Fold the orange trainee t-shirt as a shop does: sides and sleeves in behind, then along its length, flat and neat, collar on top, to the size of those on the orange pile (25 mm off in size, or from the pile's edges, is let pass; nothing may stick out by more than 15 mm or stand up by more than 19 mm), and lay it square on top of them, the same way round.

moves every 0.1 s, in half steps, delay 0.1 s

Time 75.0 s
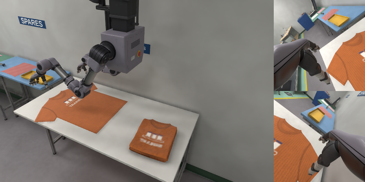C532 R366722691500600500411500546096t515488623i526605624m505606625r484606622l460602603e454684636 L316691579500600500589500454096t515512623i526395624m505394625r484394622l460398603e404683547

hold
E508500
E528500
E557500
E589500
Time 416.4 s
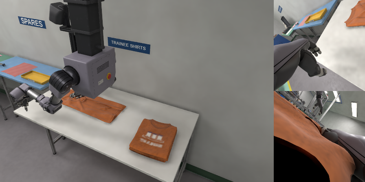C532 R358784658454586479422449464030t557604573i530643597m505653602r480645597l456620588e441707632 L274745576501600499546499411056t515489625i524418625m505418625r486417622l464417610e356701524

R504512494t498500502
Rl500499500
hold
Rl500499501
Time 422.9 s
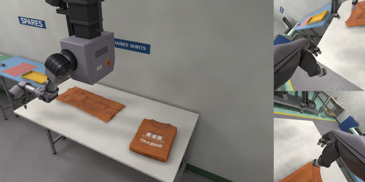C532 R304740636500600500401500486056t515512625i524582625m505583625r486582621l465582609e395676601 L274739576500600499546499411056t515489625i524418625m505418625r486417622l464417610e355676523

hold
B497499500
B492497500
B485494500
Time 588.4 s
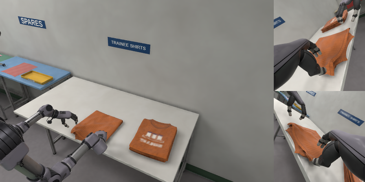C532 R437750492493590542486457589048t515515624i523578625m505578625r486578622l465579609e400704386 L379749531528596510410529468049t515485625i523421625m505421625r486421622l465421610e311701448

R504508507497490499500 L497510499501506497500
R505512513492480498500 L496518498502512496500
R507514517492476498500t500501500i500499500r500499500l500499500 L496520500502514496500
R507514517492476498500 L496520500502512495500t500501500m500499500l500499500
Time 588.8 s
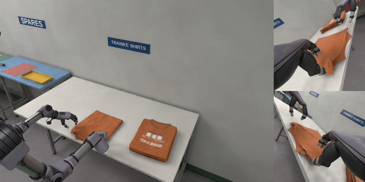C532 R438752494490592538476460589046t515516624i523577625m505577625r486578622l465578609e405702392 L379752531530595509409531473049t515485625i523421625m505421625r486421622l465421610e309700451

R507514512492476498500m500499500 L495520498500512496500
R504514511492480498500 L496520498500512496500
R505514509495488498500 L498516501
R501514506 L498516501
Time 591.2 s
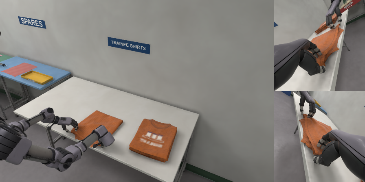C532 R439763498491598518460480589034t515524624i523571625m505573625r487571622l467572609e410694408 L379765531533594507408534482034t515476624i523428625m505425625r487427622l466425610e309698457

R499500498503500501500t500502500i500496500m500495500r500497500l501496500 L502502499t502472491i499516497m500509498r500505500l501506500
R500500500503500501500t500500501i500499500m500499500r500496500l501495500 Lt502481493i499512497m500508498r500505500l501506500
R500500500503500501500t501511498i500494499m500498500r500496500l501495500 Lt501490497i499509498m500507499r501506500l501506500
R500500500503500501500t500500501i500498500m500498500l500499500 Li499509498m500506499r501506500l501506500
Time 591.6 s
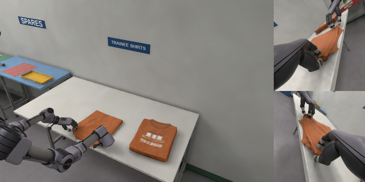C532 R439763498491598520460478589025t516528624i522567625m505569625r487567622l468567609e410694407 L379765530533594507408534482001t517453617i522439623m505435623r488434622l468433610e309698457

R499500498503500501500t499501500i500496500m500496500r500496500l501497500 L500502500t501492497i499510497m500506499r500505500l501505500
R499500498503500501500t499500501m500496500r500496500l501496500 Lt501491496i499511496m500506499r500505500l501504500
R500500500504500502500t500503500i500496500m500495500r500496500 L501500502t501489496i499512496l501504500
Rt500504500i500496500m500495500r500496500l501496500 Lm500505499r500503500
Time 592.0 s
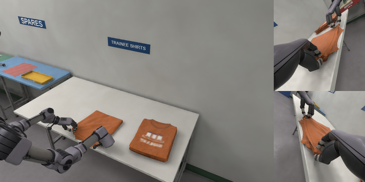C532 R438763498490597522460475588019t515531624i522563625m505565625r488563622l469563609e410694406 L379765531533594507408534482000t516453618i522439624m505439623r488440622l469439610e310697458

Rt500504500i500496500m500495500r500497500l501497500 Lt502488495i499513496m500505499
R498500501503500501500t500504500i500496500m500495500r500496500l501496500 Lt502487494i499515495m500506498r500503499l500502499
R497500499t500504500i500496500m500495500 Lm500507498
R499500498501500502500t501506498i500497499m500499499r500495500l501496500 Lt502486494i499516495r500503500l500502500
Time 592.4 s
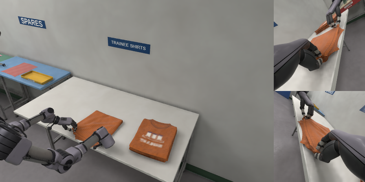C532 R438763498490597524460474588009t515535624i521559625m505558625r488558622l469559610e411695406 L379765531533594507408534482000t517453619i522440625m505440624r488442622l470442609e310697458

R500498500501500502500t502518494i499491497m500496498r500495500l501495500 L502500499
R500498500503500501500t503527488i499486494m500493497 L502498499t502485493i499516494m500507498r500502500l500502500
R498500501503500501500t503525488i499486494 Lt502484492i499517493m500508497r500503500l500502500
Rr500499500 Lt502483492l500502500
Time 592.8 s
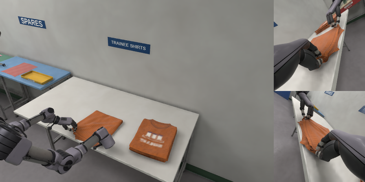C532 R438763498489596525460472588000t516542623i521556624m505557625r489554622l470554610e411695405 L379765531533594507408534482000t517453620i522440625m505441624r488444622l470443609e310697458

R500500500m500492497r500499500l500499500
Rt503524488
Ri499485494r500499500 Li499518493l500501500
Rl500499500 Lm500508497
Rm500491496r500499500
Rt503525488 Lr500501499
R500498500 Lt502482491
R500492504 L502492503
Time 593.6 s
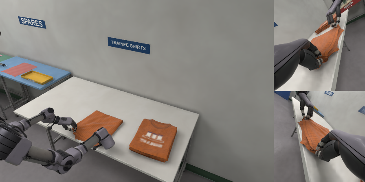C532 R438763498489596525460472587000t516542623i521556625m505557625r489552622l471553610e411695405 L379765531533594507408534482000t516453620i522440626m505441625r489446622l470445609e310697458

R501486506497500499500 L504482507499500503500r500501500
R502480508i499484494r500499500 L507478508l500501500
R503480510497500499500 L508480507498500505500i498519493m500508497
R503482510497500499500l500499500 L507480505r500501500
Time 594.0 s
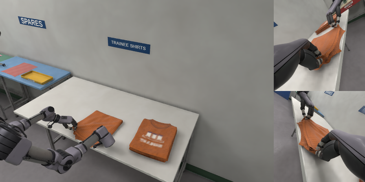C532 R439759499489596524460473588000t516542623i521556625m505557625r489551622l471553610e411694406 L380761532532595506407532482000t517453620i522440626m505441625r489446622l470446609e311697458

R504480511496500498500t503526487m500491496 L508476509500498504500
R502480512 L508478509498500505500t502481491m500508497r500501500
R505480513497500499500 L509478511498500505500i498519492l500501500
R507480517497500499500 L511476515498500505500m500508496r500501500
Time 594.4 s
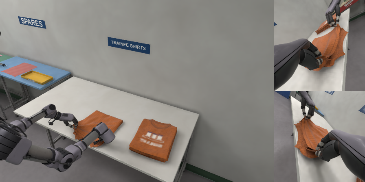C532 R439755501490597522460476588000t516541623i521556625m505557625r489551622l471552610e411693409 L382757533528596506406528481000t516453621i522440626m505442625r489447622l471446609e313696459

R508480518496500498500 L512476516499500507500i498520492m500509496r500501500
R505480518 L511476515499500507500t502481490
R505478518497500499500 L511476515498500505500
R507480517496500498500 L511476515497500506500
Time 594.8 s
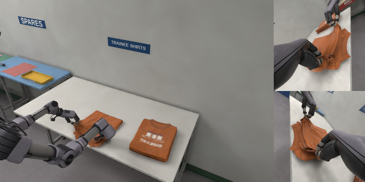C532 R441751505491598520460478589000t516541623i521556625m505557625r489551622l471552610e412690413 L384751537523597505405524481000t516453621i522440626m505442625r489448622l471447609e317693461

R507482517496500498500 L511478515499500507500t502480490
R504488511 L507486508500500504500
Lr500501500
Ll500501500
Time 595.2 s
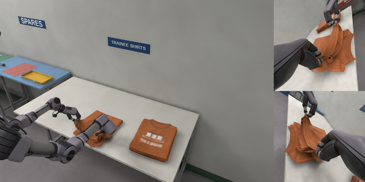C532 R442748508492598518460480589000t515541623i521556625m505557625r489551622l471552610e412688415 L386748539520598504404520481000t516453621i522440626m505442625r489448622l471447609e319691463

hold
Li498521492
Lm500509496
hold
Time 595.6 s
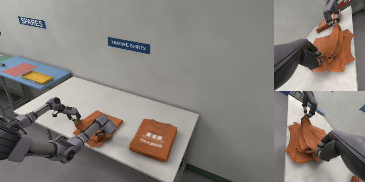C532 R442748508492598518460480589000t515541623i521556625m505557625r489551622l471552610e412688415 L385748539520598504404520481000t516453621i522440627m505443625r489449622l471448609e319691463

hold
R504494502497502499500 L498494505499498503500m500509496
R507488505495506498500 L497488511497494506500r500501500
R509484508494506497500i499484493 L498482513498492508500t502479489
R509484508492506498500 L499484510498494508500
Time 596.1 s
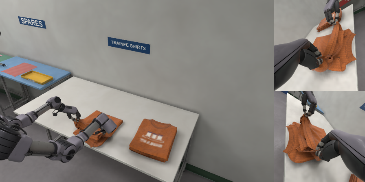C532 R443746509494599515462484591000t515541623i521556625m505557625r489551622l471552610e412687416 L385746541516599504404516477000t516453621i522440627m505443626r489449622l471448609e320690464

R507484508492506498500 L498486508498494508500
R507484508493506495500 L497486511498494508500
R507484508493506495500 L497484511498494508500
R508488507494506497500 L499486510498494508500
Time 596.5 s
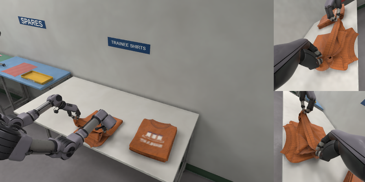C532 R445743510497599510466490594000t515541623i521556625m505557625r489551622l471552610e411686419 L384743543510599502404510473000t516453621i522441626m505443626r489450622l471448609e322689465

R506492503495504498500 L498492505
L499498503501498502500
hold
hold
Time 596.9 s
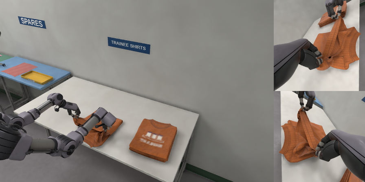C532 R446742510497600507468492594000t515541623i521556625m505557625r489551622l471552610e411685420 L384742544508600502405508471000t516453621i522441626m505443626r489450622l471448609e323688465

hold
B503500500
B512501500
L501498502 B524501500
B536502500
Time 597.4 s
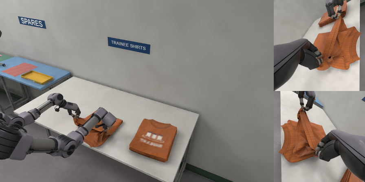C532 R447742512497600507468492594000t515541623i521556625m505557625r489551622l471552610e413685425 L385742546508600502405508471000t516453621i522441626m505443626r489450622l471448609e325688469

B545502500
B553502500
B560502500
B563503500
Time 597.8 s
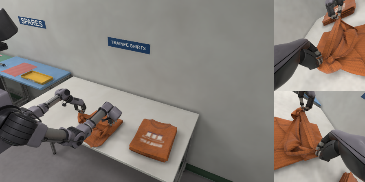C532 R457742531497600507468492594000t515541623i521556625m505557625r489551622l471552610e424685445 L395742565508600503405508471000t516453621i522441626m505443626r489450622l471448609e336688489

B565503500
B564503499
B560503499
B555503500
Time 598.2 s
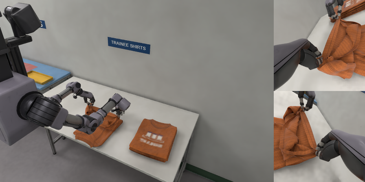C532 R470741557497600508468492594000t515541623i521556625m505557625r489551622l471552610e436685469 L408741590508600503405508471000t516453621i522441626m505443626r489450622l471448609e348688514

B549502500
B540502500
B529501500
B517501500
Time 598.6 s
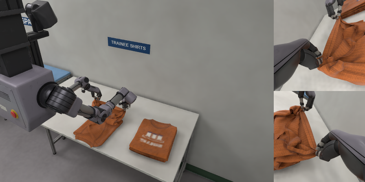C532 R479741575497600508468492594000t515541623i521556625m505557625r489551622l471552610e444685485 L417741608508600503405508471000t516453621i522441626m505443626r489450622l471448609e357688530

hold
hold
hold
hold
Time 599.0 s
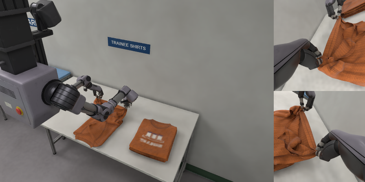C532 R480742576497600507468492594000t515541623i521556625m505557625r489551622l471552610e445685486 L418742610508600502405508471000t516453621i522441626m505443626r489450622l471448609e357688531

R502498503
hold
hold
hold
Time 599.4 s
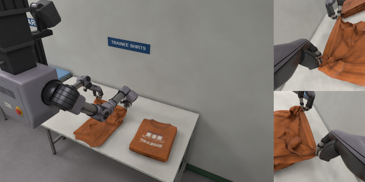C532 R480742577497600507468492594000t515541623i521556625m505557625r489551622l471552610e445685487 L418742610508600502405508471000t516453621i522441626m505443626r489450622l471448609e357688531

B505500500
B517501500
B533501500
B547501500
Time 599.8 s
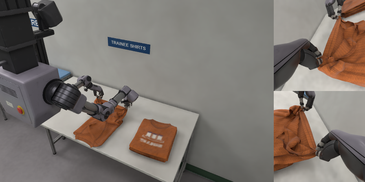C532 R483742582497600507468492594000t515541623i521556625m505557625r489551622l471552610e448685493 L421742615508600502405508471000t516453621i522441626m505443626r489450622l471448609e360688537

B554501500
B557502500
B555502500
B547501500
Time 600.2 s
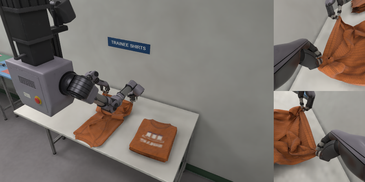C532 R495741604497600508468492594000t515541623i521556625m505557625r489551622l471552610e460685514 L433741637508600503405508471000t516453621i522441626m505443626r489450622l471448609e372688559

B536501500
B521501500
hold
hold
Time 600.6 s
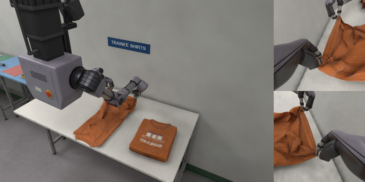C532 R500741614497600508468492594000t515541623i521556625m505557625r489551622l471552610e465685523 L438741647508600503405508471000t516453621i522441626m505443626r489450622l471448609e377688568

hold
hold
hold
hold
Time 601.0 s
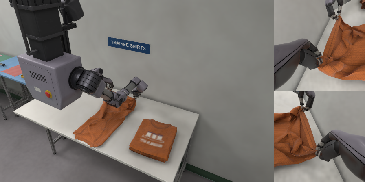C532 R499741613497600508468492594000t515541623i521556625m505557625r489551622l471552610e464685523 L437741646508600503405508471000t516453621i522441627m505443626r489450622l471448609e376688568

hold
hold
R500506500 L500506500
R500520500e500518500 L500520500e500518500
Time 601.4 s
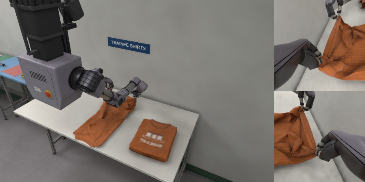C532 R499742613497600507468492594000t515541623i521556625m505557625r489551622l471552610e464685523 L437742646508600503405508471000t516453621i522441627m505443626r489450622l471448609e377688568

R500536500e500536500 L500536500e500536500
R499546498e500546500 L499546498e500546500
R500546500e500544500 L500544500e500544500
R500538500e500544500 L500538500e500544500
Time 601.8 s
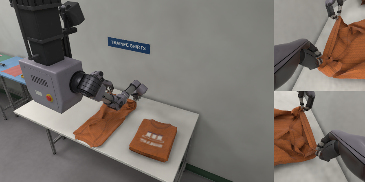C532 R499751613497600507468492594000t515541623i521556625m505557625r489551622l471552610e464693523 L437751646508600502405508471000t516453621i522441627m505443626r489450622l471448609e377697568

R500524500e500534500 L500524500e500532500
L500510500
R501500502
hold
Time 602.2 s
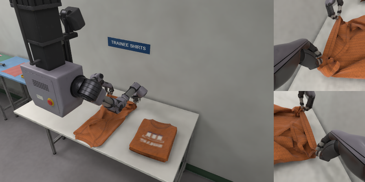C532 R499754613497600507468492594000t515541623i521556625m505557625r489551622l471552610e464697523 L437754646508600503405508471000t516453621i522441627m505443626r489450622l471448609e377701568

hold
hold
B503500500
B515501500
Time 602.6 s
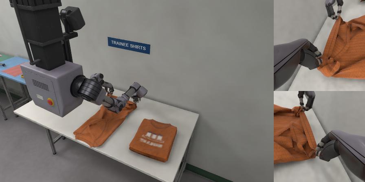C532 R499754613497600507468492594000t515541623i521556625m505557625r489551622l471552610e465697523 L437754646508600502405508471000t516453621i522441627m505443626r489450622l471448609e377701568

B528502500
B535502500
R503496505 B530501500
hold
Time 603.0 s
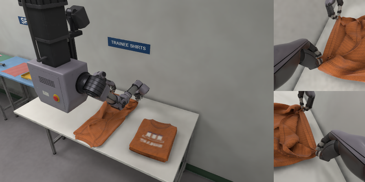C532 R506753626497600508468492594000t515541623i521556625m505557625r489551622l471552610e470697535 L444753659508600503405509471000t516453621i522440627m505443626r489450622l471448609e382701579

hold
hold
hold
hold
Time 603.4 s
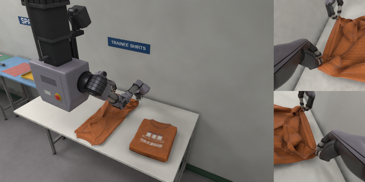C532 R505754624497600507468492594000t515541623i521556625m505557625r489551622l471552610e470697535 L443754658508600502405508471000t516453621i522440627m505443626r489450622l471448609e383701579

hold
hold
hold
hold
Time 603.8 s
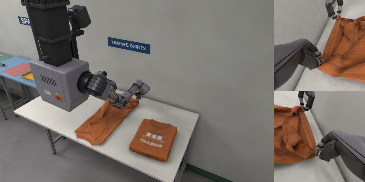C532 R505754625497600507468492594000t515541623i521556625m505557625r489551622l471552610e470697535 L443754658508600502405508471000t516453621i522440627m505443626r489450622l471448609e383701579

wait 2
R500502500 L500502500
R500512500e500512500 L500512500e500512500
R500526500e500528500 L500526500e500528500
R499536498e500540500 L499536498e500538500
